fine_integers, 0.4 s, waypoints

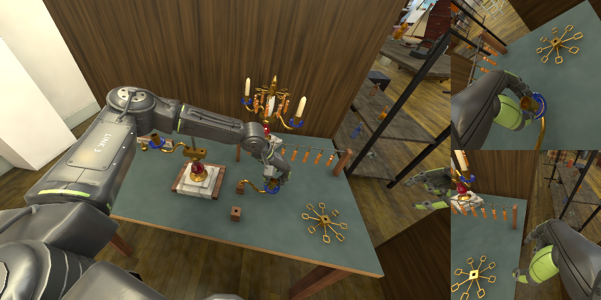R 519 -303 201, 0 50 -87, 100 0 0, 34, tips 15 13 124, 16 80 126, 6 43 74, -10 40 66, -21 39 59. L 505 32 88, -2 6 -100, -55 83 6, 25, tips 15 -27 124, 24 -67 126, 6 -67 125, -10 -42 57, -22 -42 52. Base. Head 24 42. Camera 99 32 573, 68 30 -67, 41 -91 0
51934,-30292,20121,-19317,-19227,-5173,3407,1532,1272,12445,1557,8033,12568,622,4324,7416,-1026,4045,6602,-2147,3931,5938,50536,3229,8754,-8961,30075,1035,2521,1499,-2687,12417,2424,-6690,12556,574,-6726,12519,-1014,-4178,5719,-2209,-4160,5213,0,0,0,4179,7314

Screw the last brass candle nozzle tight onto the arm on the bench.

51934,-30348,20093,-19316,-19229,-5178,3392,1542,1281,12447,1561,8026,12567,625,4319,7326,-1033,4057,6555,-2123,3930,5923,50513,3180,8804,-17371,25942,1009,3259,1506,-2306,12415,2416,-7077,12558,575,-7043,12517,-1010,-3965,6181,-2116,-4059,5538,-35,-58,-1,4040,7310
